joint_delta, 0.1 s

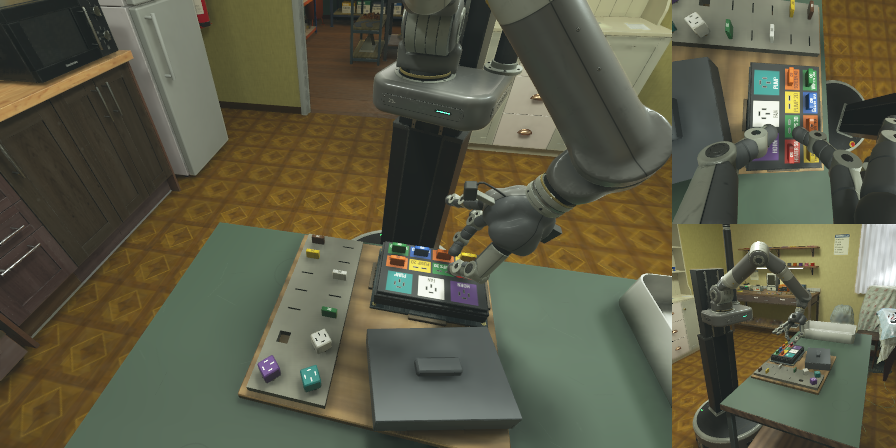R joints -9 50 47 108 -82 86 -137, 443 246 125, 5 -45 -89, -95 -30 10, 19, tips 0 -21 176, 30 124 158, 0 21 178, -30 122 160. Torso joints 836. Base. Camera 898 282 580, -61 -41 -68, -54 84 -1

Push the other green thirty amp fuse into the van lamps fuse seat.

R549498489492483489454497t500500500i500500500m500498500r500503497 B500500500
